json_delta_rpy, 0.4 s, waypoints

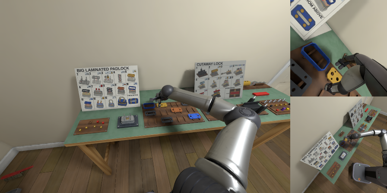R 502 -394 56, 0 2 -100, 90 -44 0, 50, tips 13 8 105, 20 70 106, 5 70 106, -9 34 55. Base. Head -32 40. Camera 122 -48 543, 65 -41 -64, -53 -85 0

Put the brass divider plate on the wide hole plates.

{"arm": {"position": {"x": -1.2, "y": -46.8, "z": -9.0}, "rotation": {"roll": -0.9, "pitch": 0.0, "yaw": -0.1}, "thumb": {"thumb_x": 0.0, "thumb_y": -0.3, "thumb_z": 0.0}, "index": {"index_x": 0.0, "index_y": 0.2, "index_z": 0.0}, "middle": {"middle_x": 0.0, "middle_y": -0.6, "middle_z": 0.0}, "ring": {"ring_x": 0.2, "ring_y": 0.4, "ring_z": -0.1}}, "base": {"forward": -0.1, "left": -0.1, "turn_left": 0.0}, "head": {"pan": 0.2, "tilt": 0.0}}
